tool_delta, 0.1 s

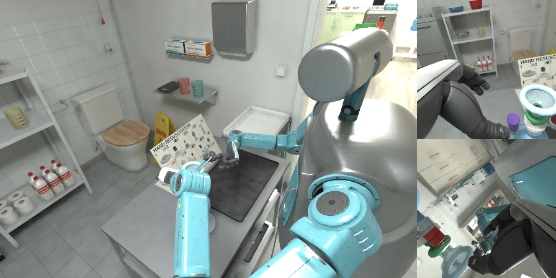R -6 626 719, -80 -18 -58, 59 1 -81, 26, tips 15 18 124, 15 75 125, 6 43 74. L -128 528 531, 13 82 55, 93 9 -37, 70, tips 15 -5 125, 21 -89 126, 4 -89 126. Base. Camera 936, -4 57 82, 100 7 0

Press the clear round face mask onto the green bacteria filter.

R497500481500500500501t500500500i500501500m500500500 L500500500500500500501t500500500i500500500m500500500 B500500500
